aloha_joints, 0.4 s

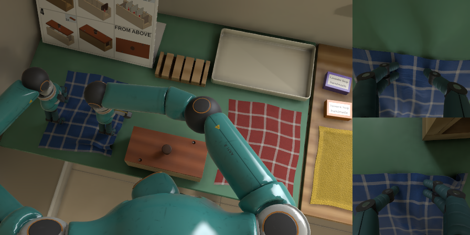R joints 93 -1 -80 57 79 -79 -87, 425 170 17, 0 0 -100, -96 28 0, 49, tips 0 -34 146, 12 32 146, -12 32 147. L joints 56 66 -51 93 -105 83 21, 475 342 17, -1 1 -100, 96 -27 -1, 50, tips 0 34 145, 12 -33 146, -12 -33 147. Torso joints 464. Base. Camera 62 -33 1121, 31 -1 -95, -6 -100 -1
[0.978, 1.154, -0.892, 1.621, -1.829, 1.443, 0.362, 0.40, 0.000, 0.034, 0.145, 0.012, -0.033, 0.146, -0.012, -0.033, 0.147, 1.621, -0.016, -1.392, 0.988, 1.377, -1.383, -1.514, 0.39, 0.000, -0.034, 0.146, 0.012, 0.032, 0.146, -0.012, 0.032, 0.147, 0.464, 0.000, 0.000, 0.000]

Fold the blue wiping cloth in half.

[0.976, 1.149, -0.895, 1.613, -1.834, 1.436, 0.360, 0.22, 0.000, 0.022, 0.145, 0.012, -0.021, 0.147, -0.012, -0.028, 0.147, 1.618, -0.020, -1.395, 0.980, 1.374, -1.378, -1.519, 0.19, 0.000, -0.020, 0.146, 0.012, 0.020, 0.147, -0.012, 0.020, 0.147, 0.464, 0.000, 0.000, 0.000]
